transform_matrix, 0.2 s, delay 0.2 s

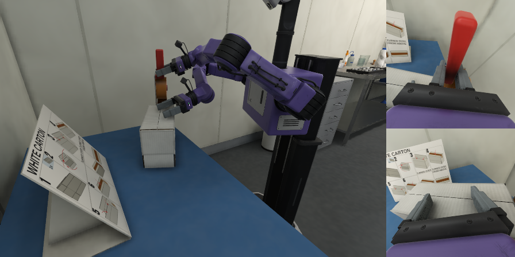R 547 23 185, 92 30 -27, 31 -95 0, 94. L 566 -121 323, 94 -4 -35, 0 -99 13, 26. Base. Camera 491 838 473, -8 -90 -42, -100 9 1
right matrix: 0.253 0.314 0.915 0.547 0.081 -0.949 0.304 0.023 0.964 -0.002 -0.265 0.185; gripper: 0.094
left matrix: 0.349 0.005 0.937 0.566 0.121 -0.992 -0.040 -0.121 0.929 0.127 -0.346 0.323; gripper: 0.026
base: 0.000 0.000 0.000

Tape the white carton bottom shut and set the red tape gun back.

right matrix: 0.282 0.314 0.907 0.549 0.092 -0.949 0.300 0.024 0.955 -0.001 -0.296 0.175
left matrix: 0.343 0.011 0.939 0.567 0.088 -0.996 -0.020 -0.118 0.935 0.090 -0.343 0.339; gripper: 0.000
